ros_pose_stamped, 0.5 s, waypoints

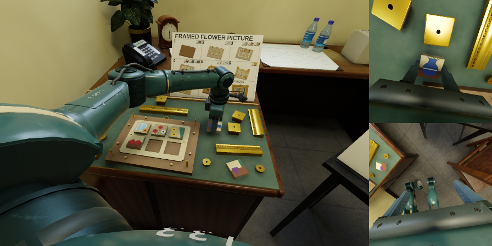R 373 -185 1047, 0 0 -100, 0 -100 0, 110. L 579 265 782, 0 -1 -100, -92 -40 1, 51. Base. Head 37 43. Camera 96 50 1273, 58 44 -68, 61 -80 0
right_pose: {position: {x: 0.3735, y: -0.1846, z: 1.0469}, orientation: {x: -1.000, y: 0.000, z: 0.000, w: 0.000}}
right_gripper: {position: 0.1100}
left_pose: {position: {x: 0.5793, y: 0.2654, z: 0.7819}, orientation: {x: 0.836, y: -0.549, z: 0.001, w: 0.006}}
left_gripper: {position: 0.0509}
base: {forward: 0.0000, left: 0.0000, turn_left: 0.000}
head: {pan: 0.650, tilt: 0.750}

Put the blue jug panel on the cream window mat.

right_pose: {position: {x: 0.3732, y: -0.1847, z: 1.0470}, orientation: {x: -1.000, y: 0.000, z: 0.000, w: 0.000}}
left_pose: {position: {x: 0.5337, y: 0.2909, z: 0.8425}, orientation: {x: 0.935, y: -0.354, z: 0.004, w: 0.003}}
left_gripper: {position: 0.0409}
head: {pan: 0.648, tilt: 0.750}
